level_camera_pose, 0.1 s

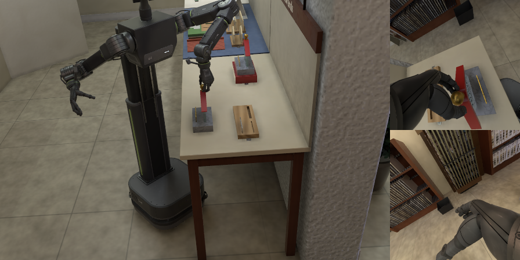R -579 932 1671, 81 47 -34, -51 30 -80, 81, tips 13 -10 103, 18 89 104, 3 90 105, -11 90 102, -24 88 86. L -35 1021 1944, -21 87 44, -38 -49 79, 34, tips 13 -15 105, 20 -62 105, 5 -62 106, -8 -34 55, -18 -33 50. Base. Camera 1246, -4 55 83, 100 7 0
R355733668581547466449530420081t500500500i500500500m500500500r500500500l500500500 L491755736479587544462451579034t500500500i500500500m500500500r500500500l500500500 B500500500

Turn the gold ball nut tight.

R355733668581547466448530420081 L491755736457587522422451540034
